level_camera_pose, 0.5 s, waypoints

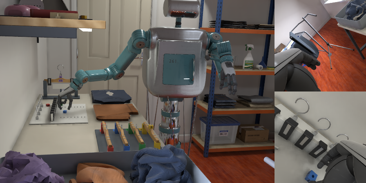R -429 506 1799, 0 100 0, -100 0 0, 20, tips 15 23 124, 15 72 125, 7 43 74. L 448 283 1444, 0 100 0, -15 0 99, 96, tips 15 12 123, 21 -106 124, 4 -106 125. Base. Camera 548, 1 21 98, 100 -4 0
R393626700500600500400500500020t500500500i500500500m500500500 L612571611500600500485500599096t500500500i500500500m500500500 B500500500

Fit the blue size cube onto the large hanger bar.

R393631700500600500400500500016t500503500i500496500
